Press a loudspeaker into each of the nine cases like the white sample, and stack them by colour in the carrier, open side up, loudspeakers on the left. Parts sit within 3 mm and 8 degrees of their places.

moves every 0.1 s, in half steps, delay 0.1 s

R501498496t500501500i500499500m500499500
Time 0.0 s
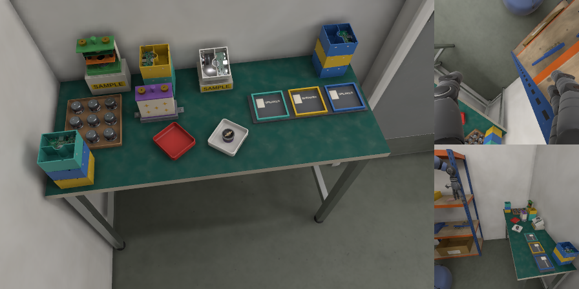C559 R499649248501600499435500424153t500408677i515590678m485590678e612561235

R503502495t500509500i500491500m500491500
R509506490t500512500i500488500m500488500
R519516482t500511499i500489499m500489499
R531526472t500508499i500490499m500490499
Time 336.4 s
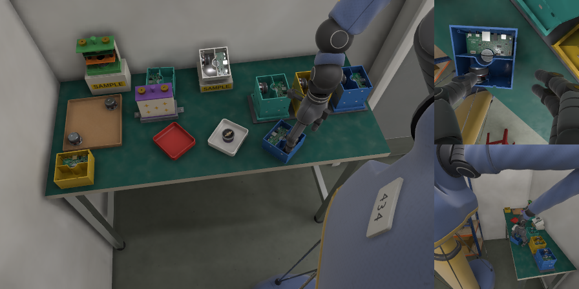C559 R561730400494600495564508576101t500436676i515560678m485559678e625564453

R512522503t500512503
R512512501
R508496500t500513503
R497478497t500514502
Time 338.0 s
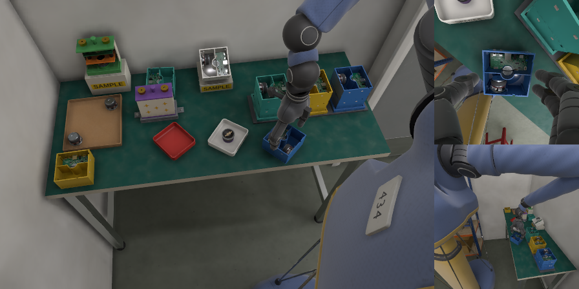C559 R548724397500600500564500577102t500437677i515562678m485561678e613572457

R502544500t500496500
R500538498
R503524497
R501510496
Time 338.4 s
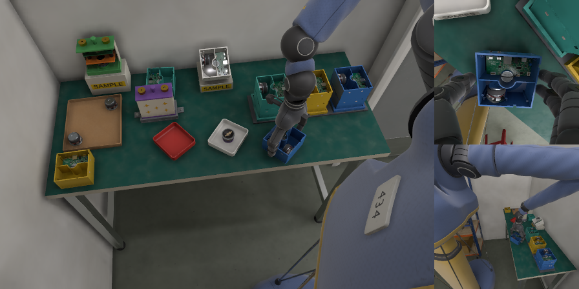C559 R548732398500600500564500577111t500432677i515566678m485566678e609575458

hold
hold
hold
Rt500508500i500492500m500493500
Ri500489500m500489500
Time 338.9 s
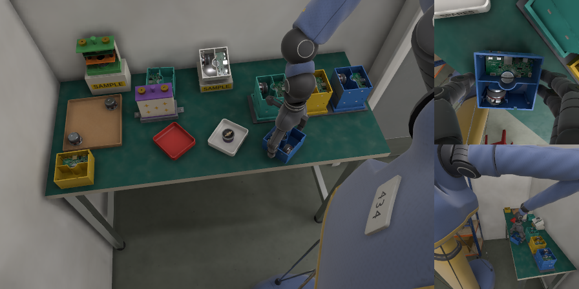C559 R548733397500600500564500577111t500432677i515566678m485566678e608576458

Rt500506500i500490500
Rt500505500i500501500m500501500
Rt500499500i500499500m500499500
Rt500505500i500495500m500495500
Rt500511500i500489500m500489500
Rt500512500
R502492499500502500500t500515499i500487499m500487499
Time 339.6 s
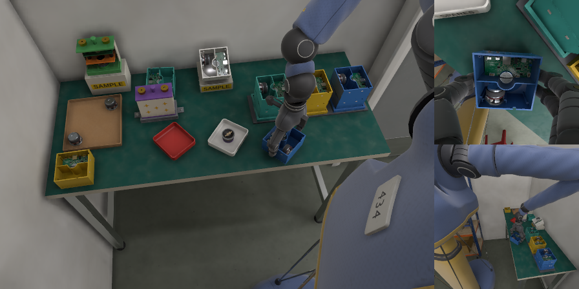C559 R548733398500600500564500577096t500439677i515558678m485558678e608576458

R502482499
R508466502500508500500
R516448510500520500500t500516500
R532430522500536500500e586444473
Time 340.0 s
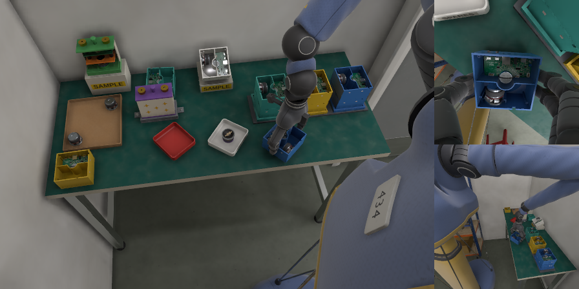C559 R548730398500600500566500575095t500439676i515556678m485556678e611574458

R545416535500552500500
R557410544500566502500
R566412551500574500500
R570420553500580500500e618426425
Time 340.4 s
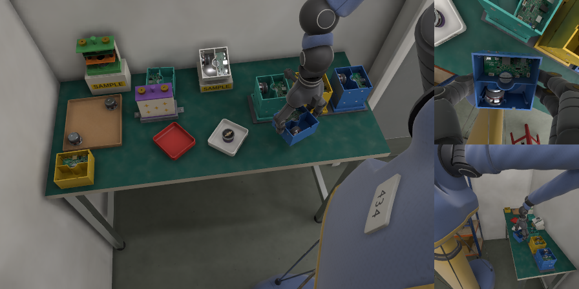C559 R557714406499600500588501547095t500439677i515556678m485556678e632560450

R571426558500584500500e614430418
R572436560500588500500e606432416
R576446563500590500500e589440418
R576456563500590500500e576452423
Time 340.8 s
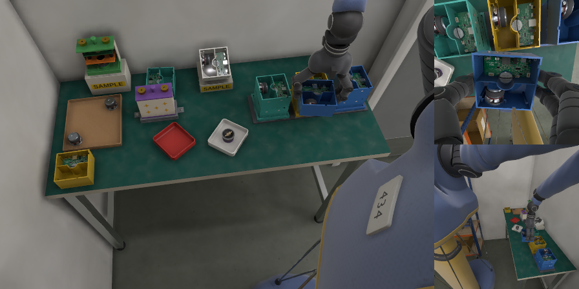C559 R572699418500600500599500488095t500439677i515556678m485556678e656544434

R576468563500588500500e564464431
R574478563500588500500e553476441
R574490563500588500500e540486452
R570504560500584498500e533498465
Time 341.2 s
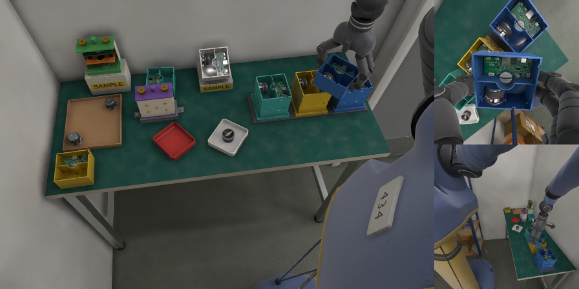C559 R587692432499600500571500430095t500439677i515556678m485556678e671536418

R562518552500574498500e523510479
R546524542502558500500e515518489
R530528528502540500500e506520501
R517526514500522498500e497520512
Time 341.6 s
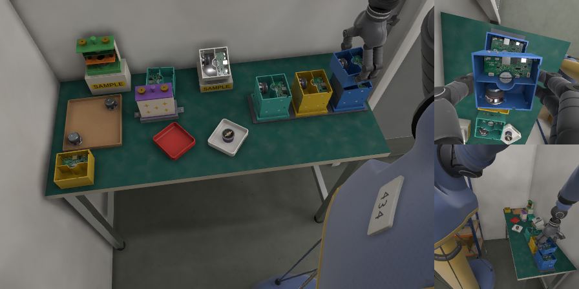C559 R601695443500600500524500403095t500439677i515556678m485556678e677536412

R505518503500508498500
R498510500
hold
hold
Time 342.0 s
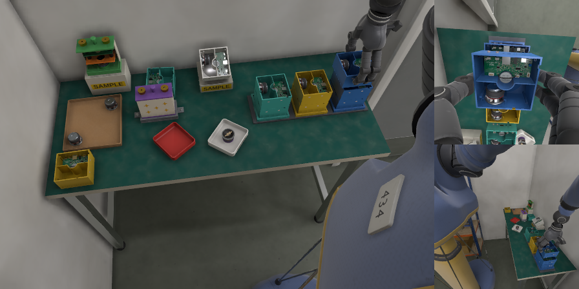C559 R603700446500600500514500401095t500439677i515556678m485556678e677539413

hold
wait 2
R496496499
hold
R496498499
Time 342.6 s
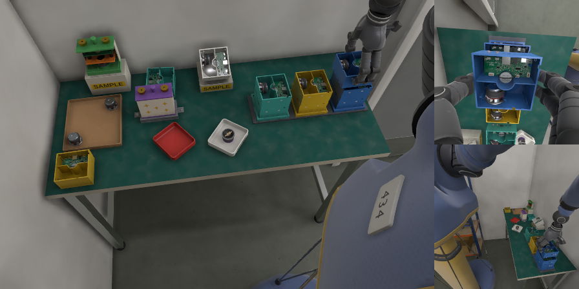C559 R603700446500600500515500401095t500439677i515556678m485556678e676539414

hold
hold
R502498499500502502500
R509500498
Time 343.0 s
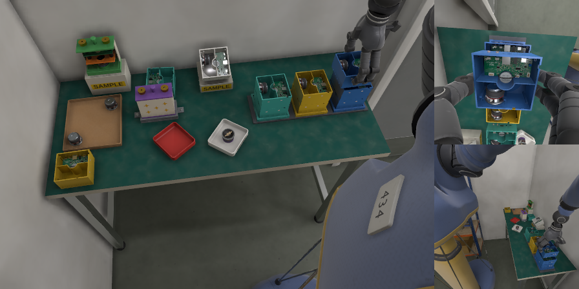C559 R603700446500600500515500401095t500439677i515556678m485556678e676539414

R515504499
R515508499502500500500
R510510500
R506510499
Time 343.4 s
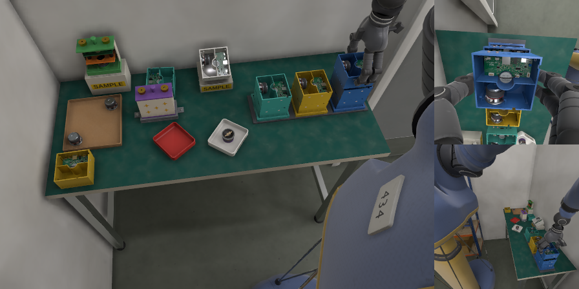C559 R606702446499600500514500401095t500439677i515556678m485556678e677539412

R500506498
R498504500
hold
hold
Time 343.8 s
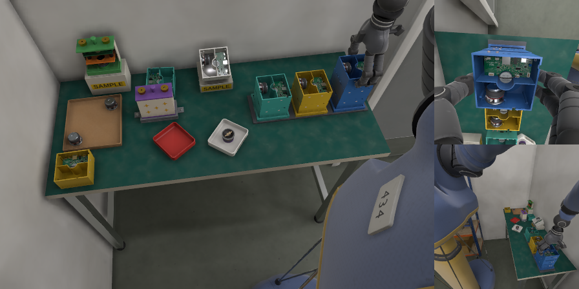C559 R606704446499600500514500401095t500439677i515556678m485556678e677540413

Rt500512500i500491500m500492500
R498498500t500504500i500497500m500497500
Rt500499500i500501500m500501500
R499494498t500498500i500502500m500502500
R499486498t500497500i500503500m500503500
R499476498t500496500i500504500m500504500e506496491
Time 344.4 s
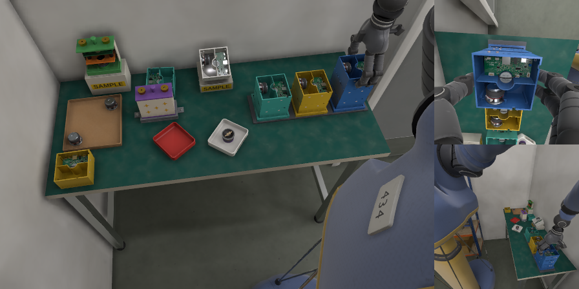C559 R607703446499600500514500401099t500437677i515558678m485558678e677539413

R499462498t500493500i500508500m500508500e507490487
R497452497t500496500e508482483
R497456497e505482487
R499468498e502490492
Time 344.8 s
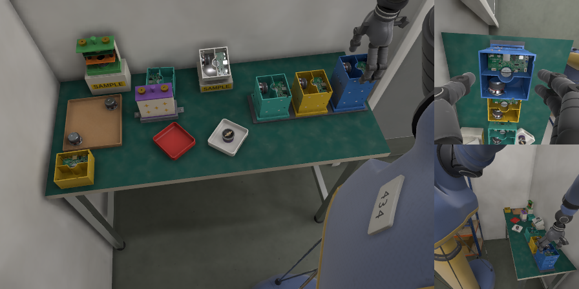C559 R606695446499600501514501401112t500431677i515566678m485566678e679536409

hold
R496494499
hold
hold
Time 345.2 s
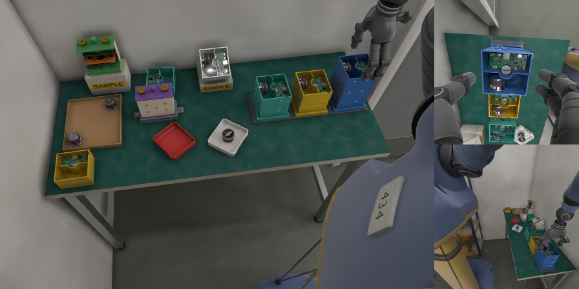C559 R606693446499600501514501401113t500432677i515566678m485566678e680534407

R493492496500502500500
R483488494500504500500
R462486487498508500500
R439490479498512500500
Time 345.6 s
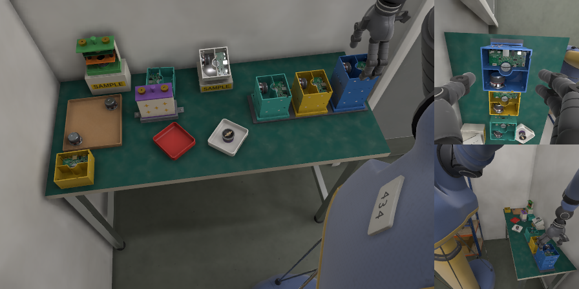C559 R604691445499600500512500401113t500432677i515566678m485566678e680534408

R410498473498518500500e462532557
R389506466498522500500e446546573
R375510462498524500500e430552586
R374514460496524499500e419554590
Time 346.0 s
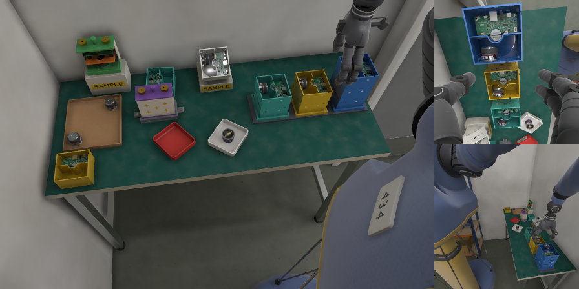C559 R585692439499600499498499400113t500432677i515566678m485566678e672539418

R374514460496524499500e411556590
R374514458496526499500e404560586
R374512458498526500500e399560581
R376514458498526500500e388560576
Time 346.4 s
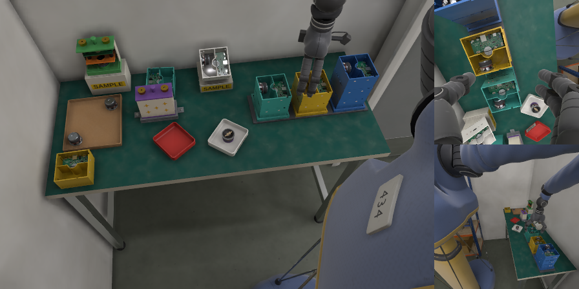C559 R559695431500600497479497402113t500432677i515566678m485566678e654550436

R376514460496524499500e387556570
R376514458496524499500e382556563
R376514458498526500500e376556555
R379514457499526498500
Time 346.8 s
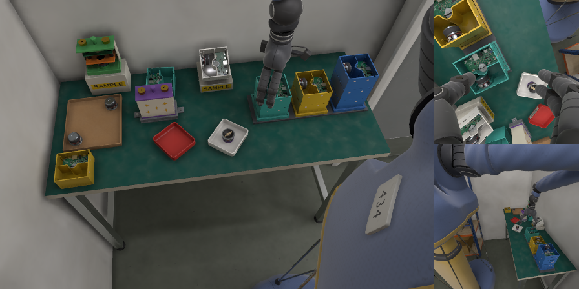C559 R533699422500600495462495408113t500432677i515566678m485566678e629563451

R379514457498526500500
R378512459498526500500
R380512459496524499500
R378512459496524499500
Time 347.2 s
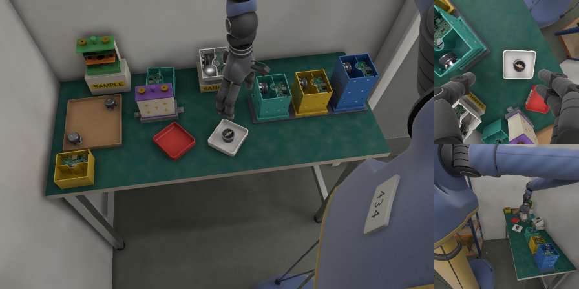C559 R507702413500600493444495417113t500432677i515566678m485566678e601575460

R378514459498526500500e373538509
R376512458499526498500
R376512458499524498500
R381514457499524498500
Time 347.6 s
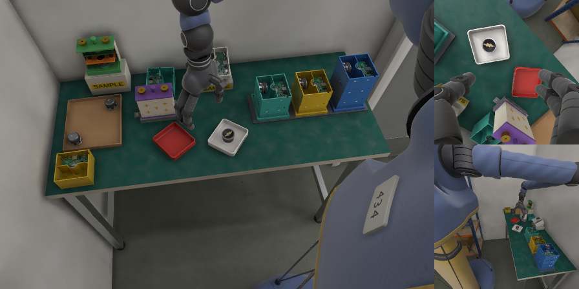C559 R480706405501600491430494429113t500432677i515566678m485566678e572584462

R380512459500526500500
R380512459498526500500
R378512459498524500500e384528471
R376512458498524500500e387522467
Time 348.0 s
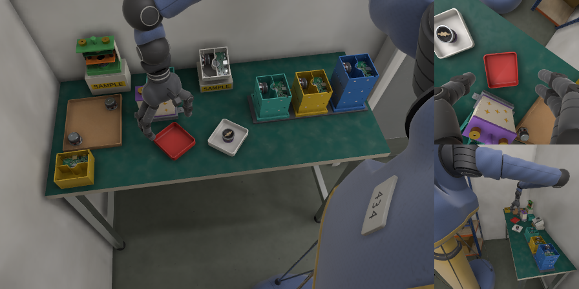C559 R455709396502599489418495443113t500432677i515566678m485566678e546592458

R376512458498526500500
R380514459499526498500
R380512459500524498500
R380512459500524500500
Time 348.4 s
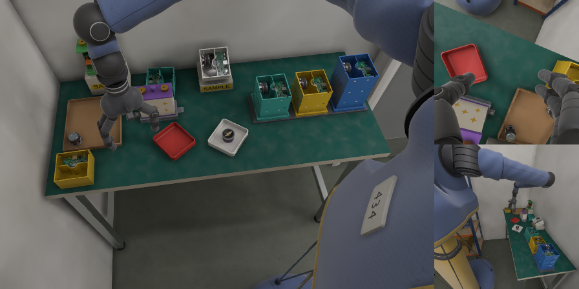C559 R428713388502599487409497459113t500432677i515566678m485566678e521597449

R380514459498526500500e397520441
R380514459499526498500e392502435
R382512460500524498500e389494429
R387514463500522500500e400502427
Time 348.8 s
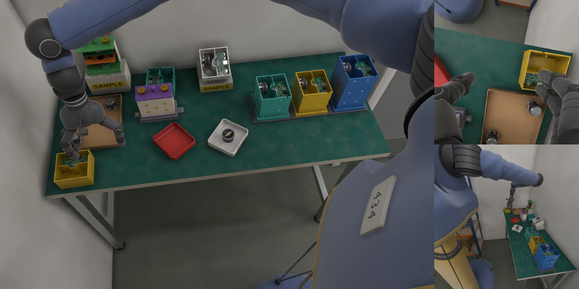C559 R403716379503599485403499477113t500432677i515566678m485566678e498601436

R406516470500520500500e423512435
R429514477500516500500
R460510486
R483508494501504502500
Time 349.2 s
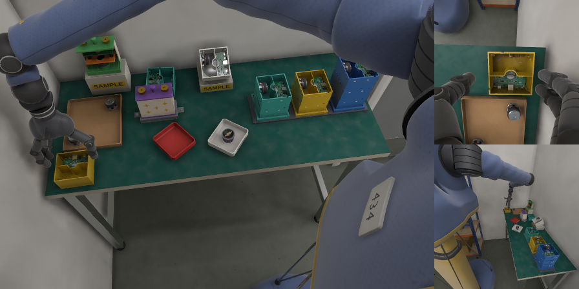C559 R384720373503599484401501490113t500432677i515566678m485566678e481602422

R497504497
hold
hold
R500496498
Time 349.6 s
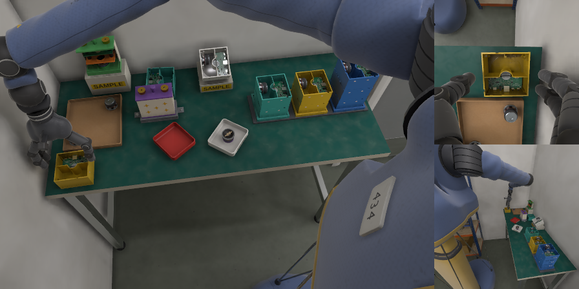C559 R383721372502599485400500491113t500432677i515566678m485566678e479603420

hold
hold
R505496497
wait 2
R502496499
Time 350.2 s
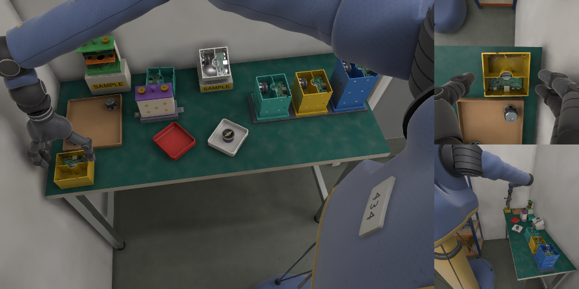C559 R383721372501599485400500491113t500432677i515566678m485566678e479603421

hold
hold
R501508496500496500500
R501522494500492500500
R502540492500490500500
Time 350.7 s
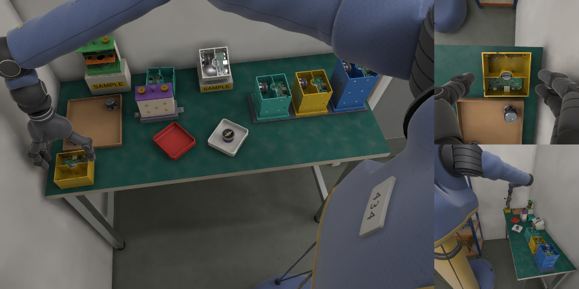C559 R383723372502599485401500489113t500432677i515566678m485566678e479603420

R503548495500492500500
R505542497
R502526499
R500510498
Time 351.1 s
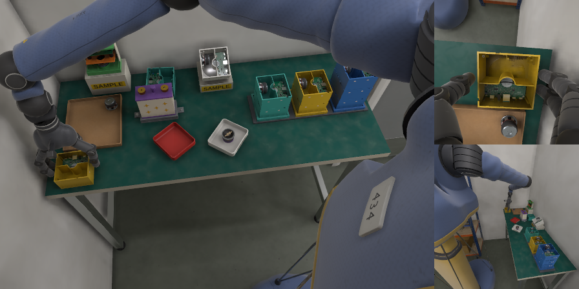C559 R383732372503599484401500485113t500432677i515566678m485566678e478608417

R503502497
hold
hold
Rt500507500i500495500m500495500
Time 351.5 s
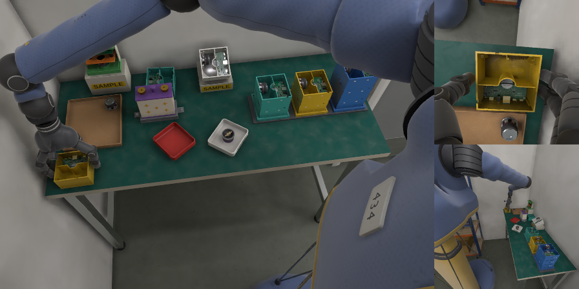C559 R383733372502599484401500485113t500432677i515566678m485566678e478609417

Rt500508500i500488500m500488500
Rt500506500
Rt500507500i500494500m500495500
Rt500499500i500499500m500500501
Rt500504500i500496500m500497500
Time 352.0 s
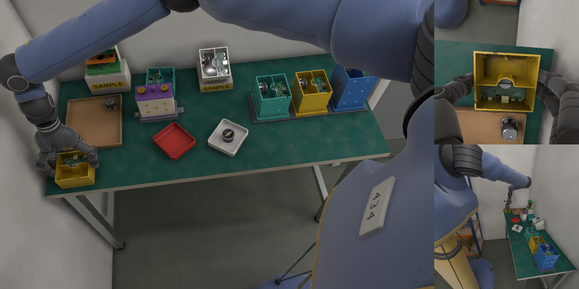C559 R383733372503599484401500485097t500438677i515558678m485558678e478609417

Rt500509500i500492500m500492500
Rt500510501m500491500
Rt500514500i500488500m500488500
R502488499
R509478498
R527464500500496500500e517478523
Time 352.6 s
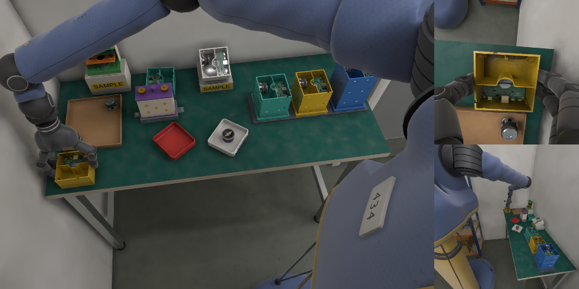C559 R383733372503599484401500485095t500439677i515556678m485556678e478608417

R550454506500494500500
R578448510500490500500
R602450512500488500500
R618456515500486500500
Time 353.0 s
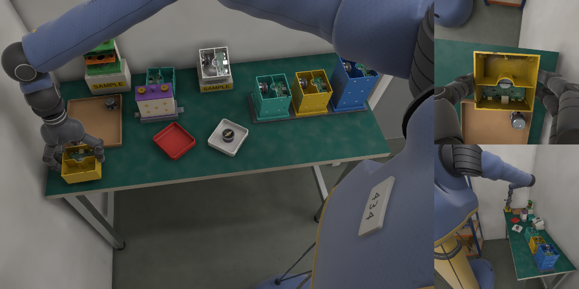C559 R393724373503599485402500481095t500439677i515556678m485556678e486603426

R623462517500486498500e585476565
R628466516499484498500e585478559
R630470514499484498500e590478556
R630474516499484498500
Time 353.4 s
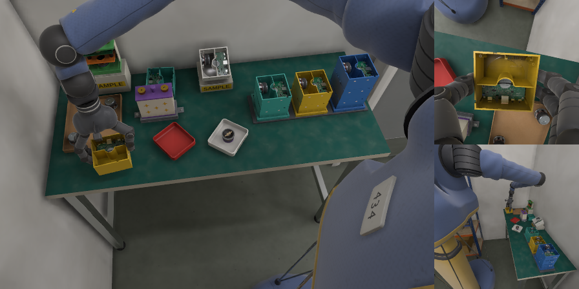C559 R418716377503599486405499470095t500439677i515556678m485556678e505598441

R632478517499484498500
R632482517500484498500
R632486517501484496500e596484537
R632490517499484496500e597480533
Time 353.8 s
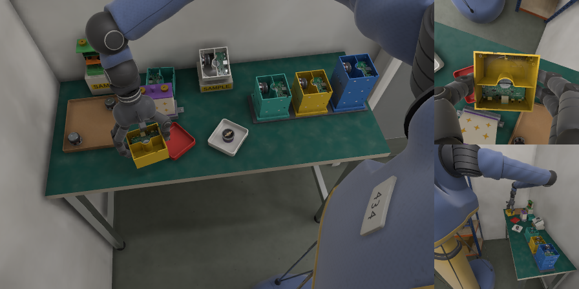C559 R445712382505599487409499460095t500439677i515556678m485556678e526594452

R630492516499484498500e604480531
R632498517500484498500e609482528
R632500517500486498500
R632504517499486498500
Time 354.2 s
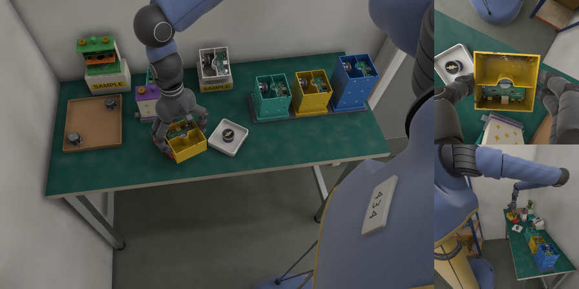C559 R473711386507599488414500449095t500439677i515556678m485556678e548590458

R632508517499484498500
R629512518500484498500
R630516516500484498500
R628520516499484498500
